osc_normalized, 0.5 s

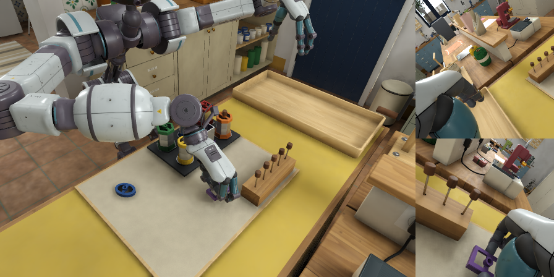R 865 -157 36, 4 -1 -100, 100 -4 4, 18, tips 24 30 133, 25 84 135, 9 54 87. L 674 322 295, 0 0 -100, -100 4 0, 119, tips 21 14 152, 30 -130 154, 6 -130 154. Camera 1202 -523 651, -56 52 -64, 66 75 4

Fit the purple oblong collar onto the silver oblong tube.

[-0.354, 0.210, 0.443, -0.003, 0.004, 0.103, 0.95, 0.000, 0.000, 0.000, 0.000, 0.000, 0.000, 0.000, 0.002, -0.039, 0.000, 0.000, 0.000, 0.000, 0.000, 0.000, -1.00, 0.000, 0.000, 0.000, 0.000, 0.000, 0.000, 0.000, 0.000, 0.000]
